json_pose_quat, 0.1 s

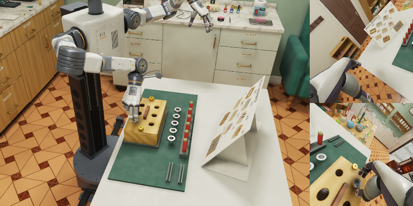R 479 -196 985, 1 -1 -100, 47 -88 1, 39, tips 14 21 124, 24 74 125, 6 74 125, -10 43 57, -22 41 52. L 403 425 1193, 0 0 -100, -100 0 0, 96, tips 15 12 123, 21 -106 124, 4 -106 125, -13 -107 122, -28 -104 102. Base. Camera 1189 -981 1810, -50 64 -58, 78 62 2
{"right": {"position": [0.479, -0.196, 0.985], "rotation": [0.005, 0.970, 0.242, 0.002], "gripper": 0.039, "thumb": [0.014, 0.021, 0.124], "index": [0.024, 0.074, 0.125], "middle": [0.006, 0.074, 0.125], "ring": [-0.010, 0.043, 0.057], "little": [-0.022, 0.041, 0.052]}, "left": {"position": [0.403, 0.425, 1.193], "rotation": [0.000, 0.707, -0.707, 0.000], "gripper": 0.096, "thumb": [0.015, 0.012, 0.123], "index": [0.021, -0.106, 0.124], "middle": [0.004, -0.106, 0.125], "ring": [-0.013, -0.107, 0.122], "little": [-0.028, -0.104, 0.102]}, "base": [0.000, 0.000, 0.000]}

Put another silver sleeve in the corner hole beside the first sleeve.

{"right": {"position": [0.508, -0.187, 0.996], "rotation": [0.005, 0.958, 0.288, 0.002], "gripper": 0.046, "thumb": [0.015, 0.017, 0.124], "index": [0.023, 0.077, 0.125], "middle": [0.006, 0.078, 0.125], "ring": [-0.010, 0.041, 0.064], "little": [-0.021, 0.039, 0.058]}}
